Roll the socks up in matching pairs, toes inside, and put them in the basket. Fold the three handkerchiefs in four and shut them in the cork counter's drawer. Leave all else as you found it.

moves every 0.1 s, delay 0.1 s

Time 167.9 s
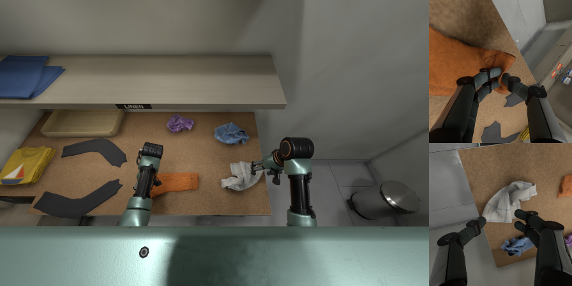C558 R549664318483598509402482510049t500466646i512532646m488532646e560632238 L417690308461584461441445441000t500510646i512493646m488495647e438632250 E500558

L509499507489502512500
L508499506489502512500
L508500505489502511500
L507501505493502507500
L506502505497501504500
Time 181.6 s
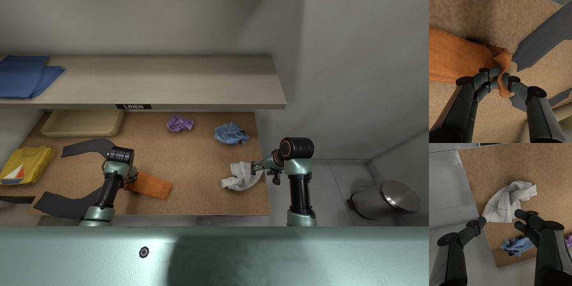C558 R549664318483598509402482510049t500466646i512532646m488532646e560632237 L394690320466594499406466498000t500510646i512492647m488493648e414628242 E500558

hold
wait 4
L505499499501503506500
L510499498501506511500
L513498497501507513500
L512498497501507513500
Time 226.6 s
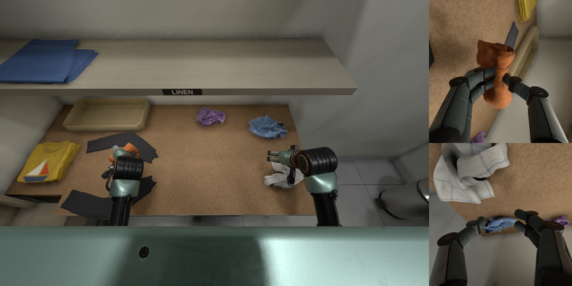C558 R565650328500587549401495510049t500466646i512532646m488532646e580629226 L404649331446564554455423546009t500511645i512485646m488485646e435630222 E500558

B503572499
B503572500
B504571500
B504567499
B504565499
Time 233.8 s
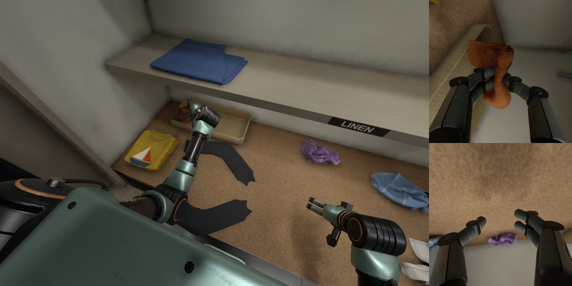C552 R595651295519587546411495546049t500466646i512532646m488532646e567630196 L472634411460550577477413544009t500511645i512485646m488485646e465623295 E522552

L520499533500499500500
L519500531501499500500
L512499519
L505499506
L500499499
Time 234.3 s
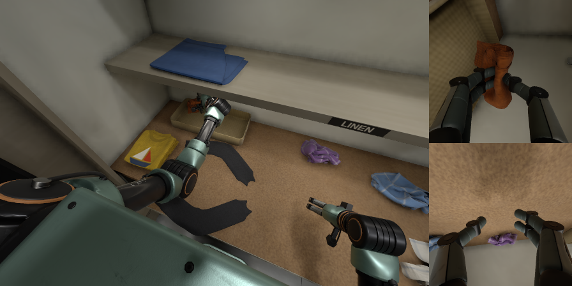C552 R594651294519587546411495546049t500466646i512532646m488532646e567630195 L479634423458549576477413544009t500511645i512485646m488485646e471614306 E522552

hold
hold
hold
hold
L499499499
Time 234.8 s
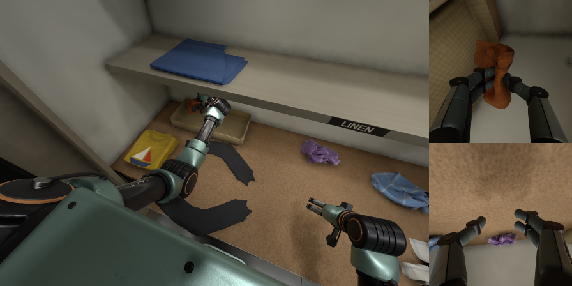C552 R594651295519587546411495546049t500466646i512532646m488532646e567630196 L480634424459549577477413544009t500511645i512485646m488485646e471614307 E522552

L499499499500500500500
hold
hold
hold
hold
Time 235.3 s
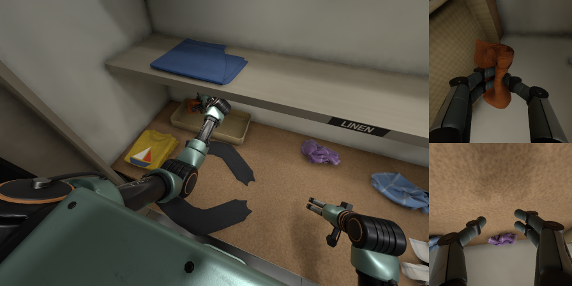C552 R594651295519587546411495546049t500466646i512532646m488532646e567630196 L480634424459550576477413544009t500511645i512485646m488485646e471614307 E522552

hold
hold
hold
hold
hold
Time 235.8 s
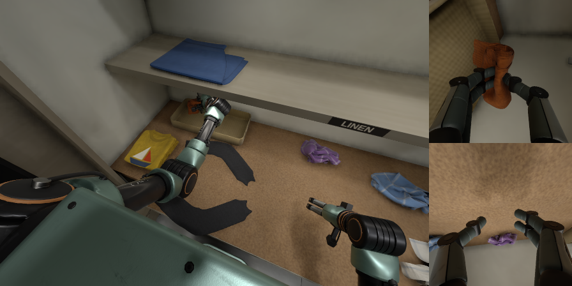C552 R594651295519587546411495546049t500466646i512532646m488532646e567630196 L480634424459550577477413544009t500511645i512485646m488485646e471614307 E522552

hold
hold
hold
hold
hold
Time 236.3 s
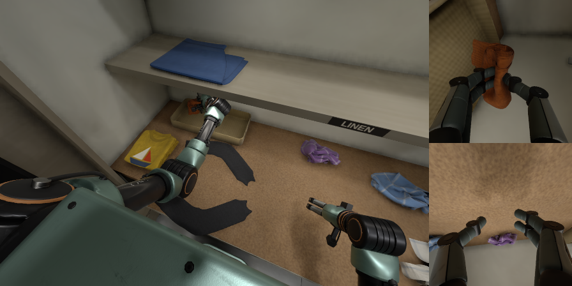C552 R594651295519587546411495546049t500466646i512532646m488532646e567630196 L480634424459550577477413544009t500511645i512485646m488485646e471614307 E522552

hold
hold
hold
hold
hold
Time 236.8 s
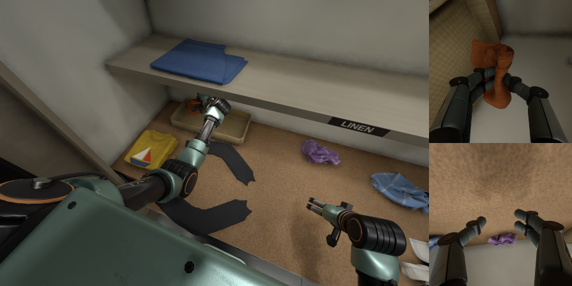C552 R594651295519587546411495546049t500466646i512532646m488532646e567630196 L480634424459550577477413544009t500511645i512485646m488485646e471614307 E522552

hold
hold
hold
hold
hold
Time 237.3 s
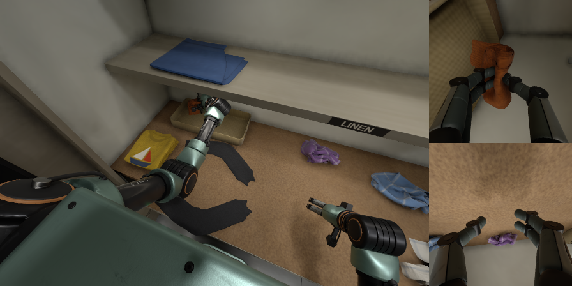C552 R594651295519587546411495546049t500466646i512532646m488532646e567630196 L480634424459550577477413544009t500511645i512485646m488485646e471614307 E522552

hold
hold
hold
hold
hold
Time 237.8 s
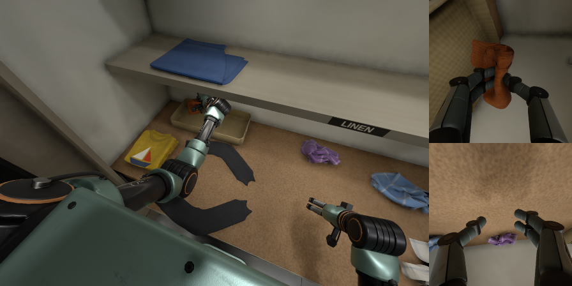C552 R594651295519587546411495546049t500466646i512532646m488532646e567630196 L480634424459550577477413544009t500511645i512485646m488485646e471614307 E522552

hold
L499500499
L500506498499498500500
L501513497499497499500
L502516497499496499500
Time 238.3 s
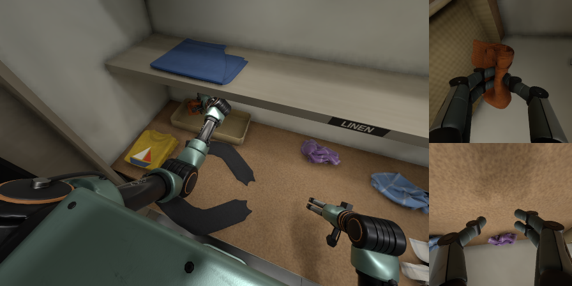C552 R595651295519587546411495546049t500466646i512532646m488532646e567630196 L480637423457551575475414544009t500511645i512485646m488485646e471613307 E522552

L502516497499496499500
L502516497499496499500
L502517496498496499500
L502516497498496499500
L502516497499496499500
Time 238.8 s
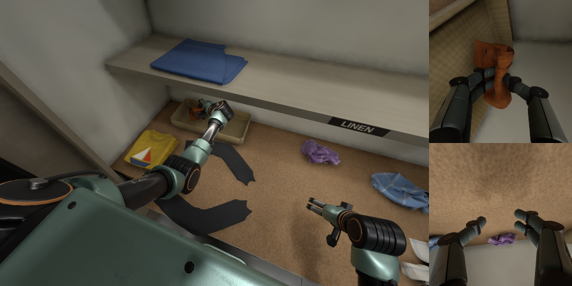C552 R594651295519587546411495546049t500466646i512532646m488532646e567630196 L481646422453553570471415545009t500511645i512485646m488485646e474610309 E522552

L499512500499497499500
L496508504
L493505506499500499500
L493505506
L494505505
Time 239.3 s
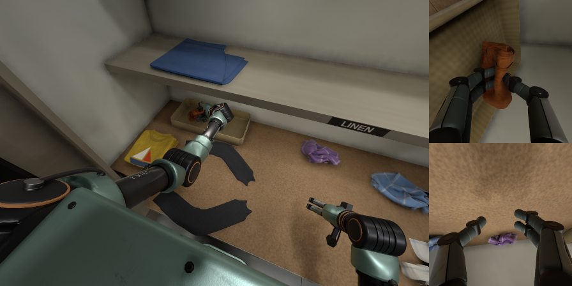C552 R594651295519587546411495546049t500466646i512532646m488532646e567630196 L480651424452555568468417545009t500511645i512485646m488485646e473608313 E522552

L495505505499500499500
L495505506
L494505506
L494505506
L495505505499500499500
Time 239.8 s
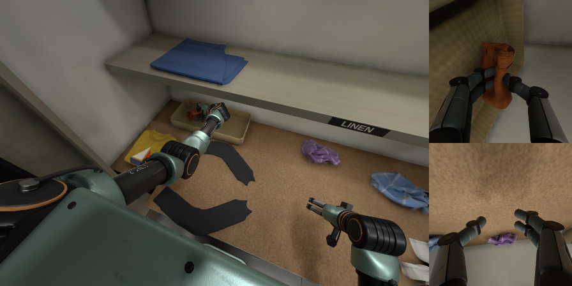C552 R594651295519587546411495546049t500466646i512532646m488532646e567630196 L477655427452556567468417546009t500511645i512485646m488485646e472604317 E522552

L497503502
L500502498
L501502496
L502502495
L502502495
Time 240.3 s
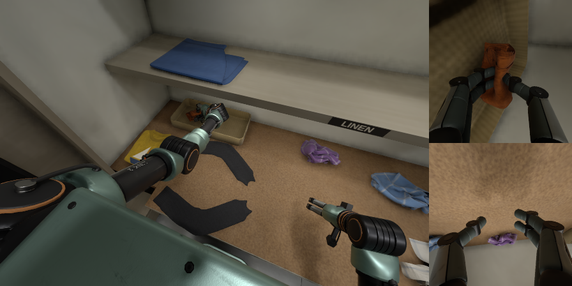C552 R594651295519587546411495546049t500466646i512532646m488532646e567630196 L477657428453557567467418547009t500511645i512485646m488485646e472601319 E522552

L502502496499500500500
L501502496
L501501496
L502501494500500499500
L503500494
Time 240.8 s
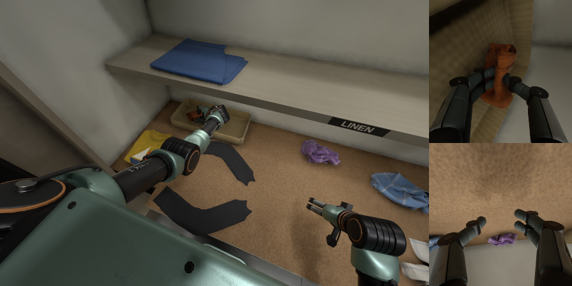C552 R594651295519587546411495546049t500466646i512532646m488532646e567630196 L478659426453558566467419548009t500511645i512485646m488485646e473602318 E522552

L503500493
L503499494
L503500493
L503500493
L503500493
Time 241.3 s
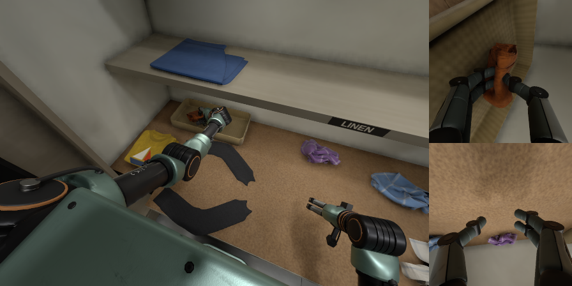C552 R594651295519587546411495546049t500466646i512532646m488532646e567630196 L480659423453559566466419548009t500511645i512485646m488485646e473605315 E522552

L502500494
L501500496
L500499498
hold
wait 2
L498499501
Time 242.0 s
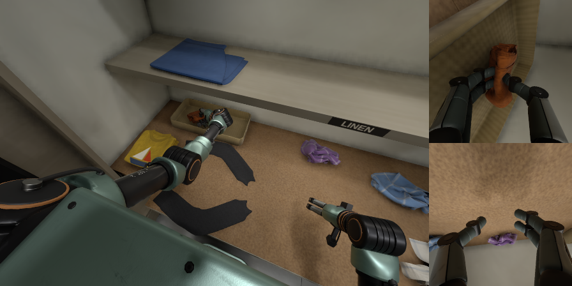C552 R594651295519587546411495546049t500466646i512532646m488532646e567630196 L481660422453558566466419548009t500511645i512485646m488485646e474606314 E522552

L497499502
L496499503
L496499503
L496499504
L496499503
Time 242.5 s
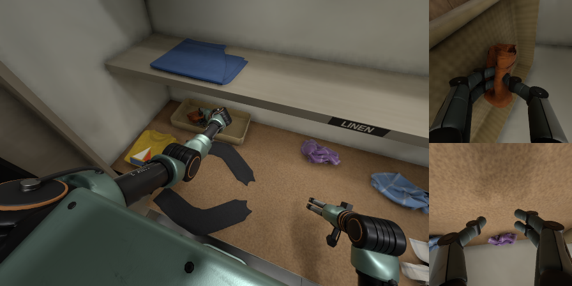C552 R594651295519587546411495546049t500466646i512532646m488532646e567630196 L480660424453558566466419548009t500511645i512485646m488485646e474605315 E522552

L497499501
hold
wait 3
L500498498499500499500t500480489i500516494m500518493
L500498498498500499500t500494495i500505497m500506497
L500497498498500498500t500511500i500493500m500493500
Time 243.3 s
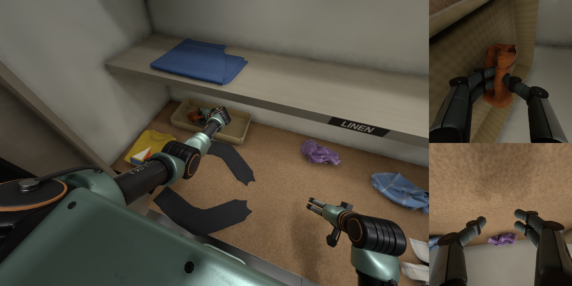C552 R594651295519587546411495546049t500466646i512532646m488532646e567630196 L479660424454560566465420549010t500512645i512485646m488485646e473604317 E522552

L500497498497500498500t500516500i500488500m500488500
L500497498497500498500t500516501i500488501m500487501
L500497498498500498500t500511500
L500497498498500498500t500503500i500497500m500497500
L499498498497500498500t500499500i500501500
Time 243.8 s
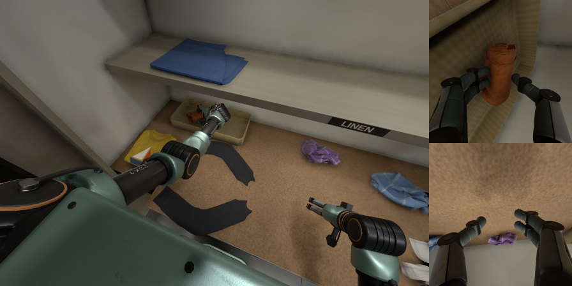C552 R594651295519587546411495546049t500466646i512532646m488532646e567630196 L480659424456564563463423552041t500530645i512472647m488472647e472604317 E522552

L500497499497500498500i500501500
L500497498498500498500
L500497498498500498500
L499497497497500498500
L500495497
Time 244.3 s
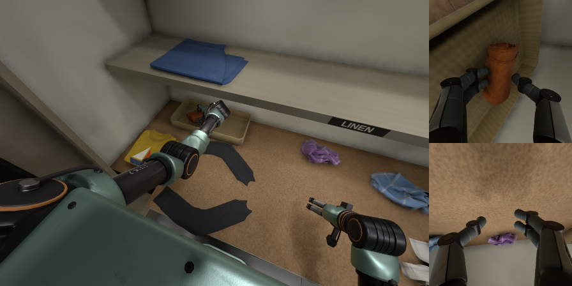C552 R594651295519587546411495546049t500466646i512532646m488532646e567630196 L480659423458568560461427555039t500528645i512473647m488473647e472604317 E522552

L501494497498500499500
L502493496498500499500
L501491497498500498500
L501492496
L501492497498500499500
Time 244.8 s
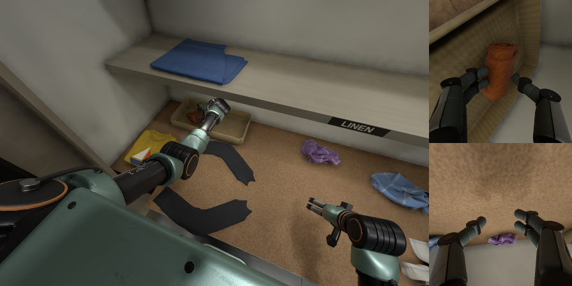C552 R594651295519587546411495546049t500466646i512532646m488532646e567630196 L481656422460572557459430559038t500528645i512473647m488473647e472605316 E522552

L501493496498500499500
L501491497499500498500
L501490496500500500500
L501486497501500501500
L501486496502500502500
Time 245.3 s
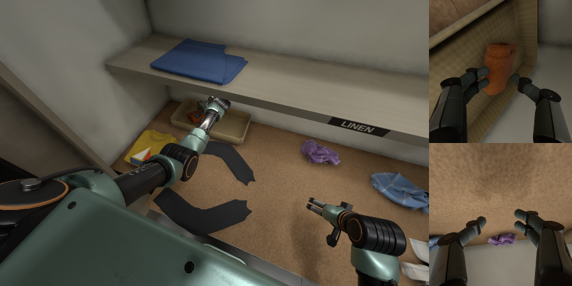C552 R594651295519587546411495546049t500466646i512532646m488532646e567630196 L482651421461573556458432560038t500528645i512473647m488473647e472606315 E522552

L501486496503500502500
L502486496503500502500
L501486497503500502500
L500491498
hold
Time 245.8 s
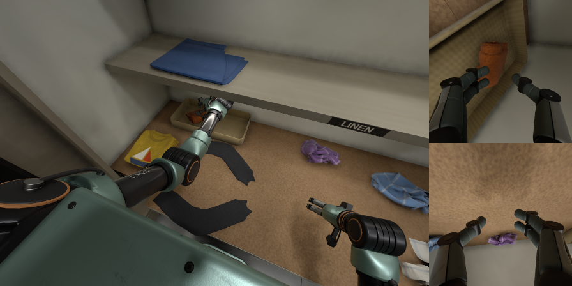C552 R594651295519587546411495546049t500466646i512532646m488532646e567630196 L483645420459570559460428557038t500528645i512473647m488473647e473608313 E522552

hold
hold
L495497485500498500500t500509500i500491500m500492500
L490495471500496499500t500517500i500483500m500483500
L488495464500495499500t500524500i500476500m500476500
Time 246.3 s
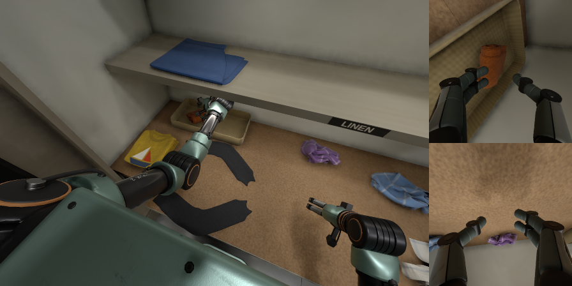C552 R594651294519587546411495546049t500466646i512532646m488532646e567630195 L481644415457569558459428556046t500533646i512469647m488469647e473609311 E522552

L488494464500495500500i500481500m500481500
L488495464499495500500
L488495465499495500500
L488495465499495500500
L489495466500494499500
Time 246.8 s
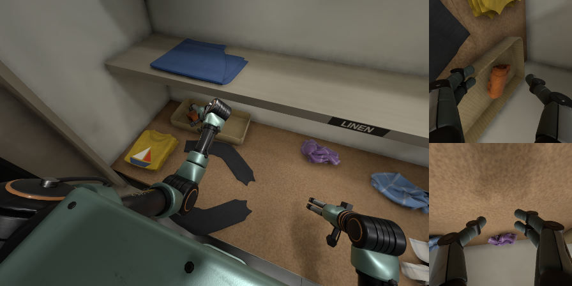C552 R595651295519587546411495546049t500466646i512532646m488532646e567630196 L475641397453570554454429553089t500553645i512447647m488448647e471620297 E522552

L492497472500493494500
L494500477500491489500
L495502481500490486500
L495502481500490485500
L495502481500490485500
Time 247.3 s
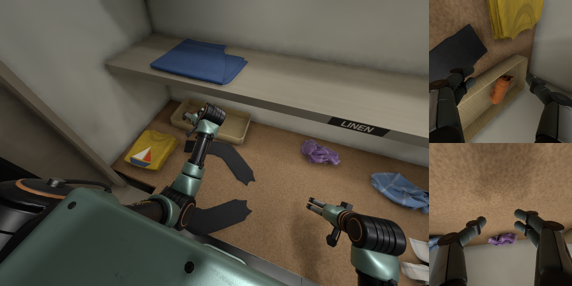C552 R595651295518587546411495546049t500466646i512532646m488532646e567630196 L472642383460579547433440544089t500554645i512447647m488447647e468626287 E522552

L495501480500490485500
L495502480500490485500
L496502481500490485500
L495502481500490485500
L495502481500490485500
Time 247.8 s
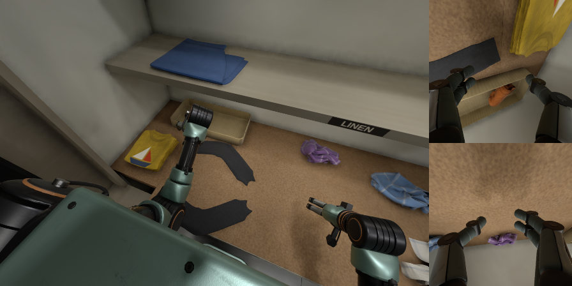C552 R595651295518587546411495546049t500466646i512532646m488532646e567630196 L470643373474588541413461530089t500554645i512447647m488447647e459629284 E522552

L495502480500490485500
L495502480500490485500
L495502480500490485500
L495502481500491485500
L495502480500491485500
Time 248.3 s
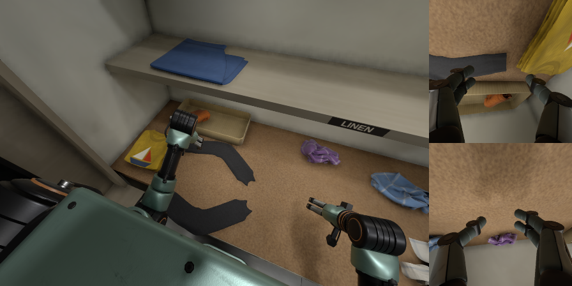C552 R595651295518587546411495546049t500466646i512532646m488532646e567630196 L468645364490592538402484514089t500554645i512447647m488447647e448631280 E522552

L495502481500490485500
L495503481500490485500
L495503481501490485500
L495503479501490485500
L496502479500490486500
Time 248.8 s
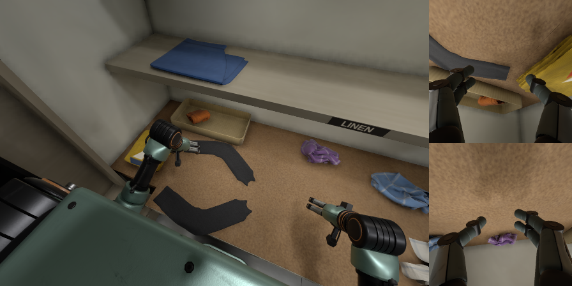C552 R595651295519587546411495546049t500466646i512532646m488532646e567630196 L466646353510591539401513495089t500554645i512447647m488447647e420629272 E522552

L496503476497488489500
L495504472494485493500
L495505470492483496500
L495505469492483497500
L495505470492483497500
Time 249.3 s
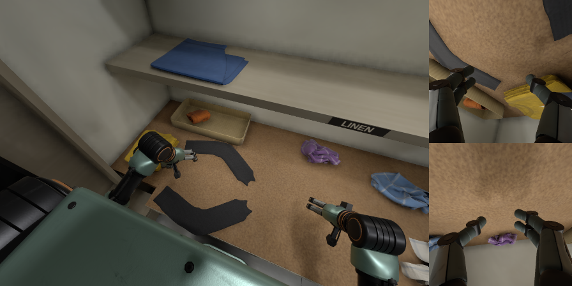C552 R595651295519587546411495546049t500466646i512532646m488532646e567630196 L464649339512593534408523468089t500554645i512447647m488447647e411626263 E522552

L495505470492483496500
L494505470492483496500
L494505472493484497500
L496503482495490498500
hold
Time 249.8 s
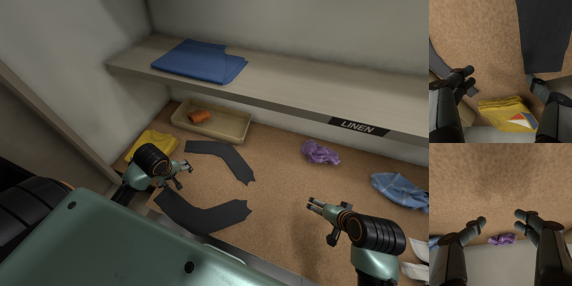C552 R595651295519587546411495546049t500466646i512532646m488532646e567630197 L461652326509596525422523442089t500554645i512447647m488447647e409625255 E522552

L500500499
hold
hold
R500497499
R500494499e500494500 Le503496495
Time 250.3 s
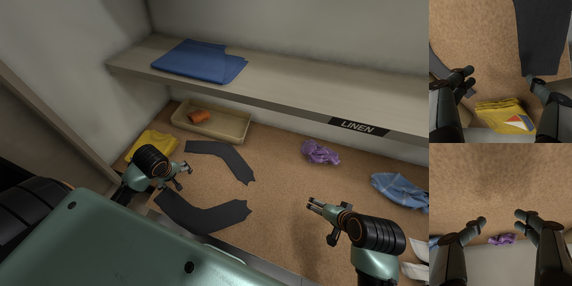C552 R595651295519587546411495546049t500466646i512532646m488532646e567630196 L461652325509597524422522441089t500554645i512447647m488447647e408624255 E522552

R500489499e500489500 L500500499e505491491
R500486499e499485499 Le506487488
R500484499e499484500 Le507485488
R500482499e499482500 Le507483487
R500480499e500480500 Le508481487
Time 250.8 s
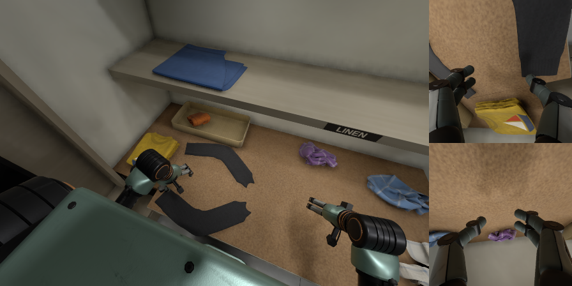C552 R595651295519587546411495546049t500466646i512532646m488532646e567631197 L461658325509597524422522441089t500554645i512447647m488447647e411626251 E522552

R500479499e500479500 Le508480488
R500479499e499480500 Le507481489
R499480500e499481500 Le507482491
R499482500e499483500 Le506484493
R500485500e500485500 L500499500e505486494
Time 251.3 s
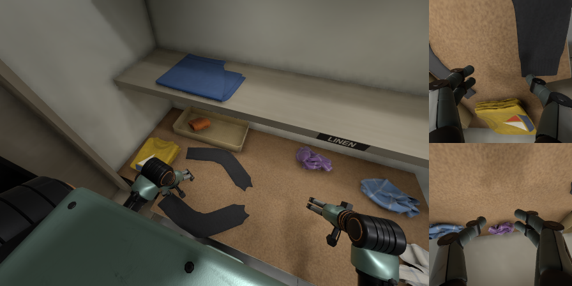C552 R595651295519587546411495546049t500466646i512532646m488532646e567631197 L461669325509597524422522441089t500554645i512447647m488447647e414627245 E522552

R500488499e500488500 L500498500e503489496
R500492499e500493500 Le502493497
hold
hold
hold
L499501495499507501500
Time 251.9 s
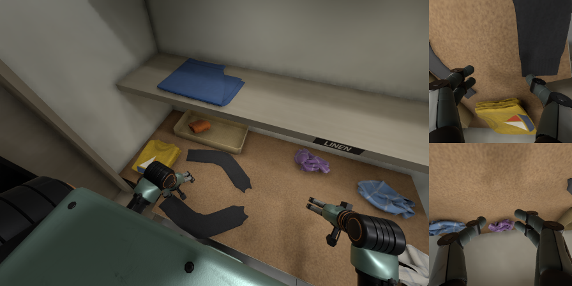C552 R595651295519587546411495546049t500466646i512532646m488532646e567630197 L461673325509597524422522441089t500554645i512447647m488447647e416626243 E522552

L499503491498514503500
L500504489498518503500
L500503489498518503500
L500503489498517503500
L500503490498517503500
